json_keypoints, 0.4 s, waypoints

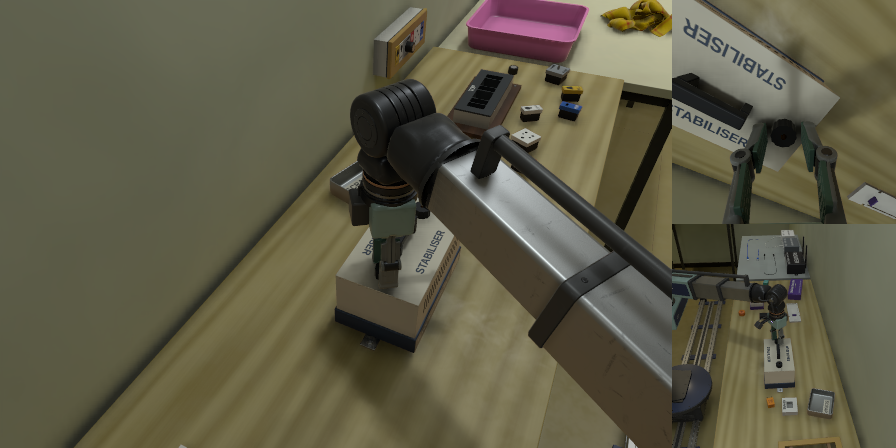R 671 -356 124, 0 0 -100, -57 82 0, 36. Camera 488 101 639, 37 -65 -67, -88 -47 -3
{"arm": {"points": [671.0, -356.4, 243.8, 687.2, -379.5, 123.8, 654.9, -333.2, 123.8]}}

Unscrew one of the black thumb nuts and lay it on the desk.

{"arm": {"points": [671.1, -356.2, 243.4, 659.7, -382.2, 123.5, 682.6, -330.5, 123.4]}}
